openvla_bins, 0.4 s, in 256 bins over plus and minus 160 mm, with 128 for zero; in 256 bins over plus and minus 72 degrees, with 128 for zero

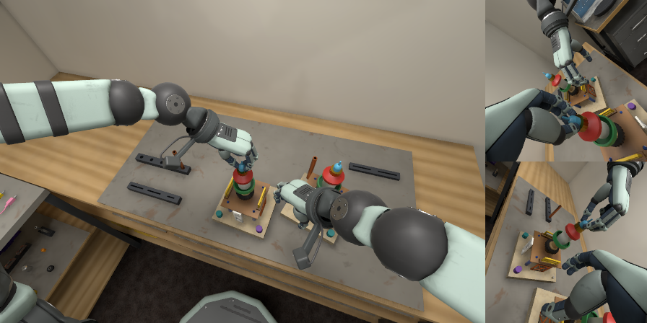R 103 107 487, 7 55 83, -51 -70 50, 59, tips 12 4 104, 20 75 105, 5 75 105, -8 34 56. L -5 7 507, 13 52 85, -99 -1 15, 7, tips 13 -32 104, 21 -53 105, 5 -50 104, -8 -36 47. Base. Camera 675, -7 -55 -83

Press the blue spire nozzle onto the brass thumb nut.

128 128 128 128 128 128 187 128 128 128 128 128 128 128 128 128 128 128 128 127 125 123 128 128 128 0 128 129 128 128 128 128 128 128 128 128 128 128 128 128 128
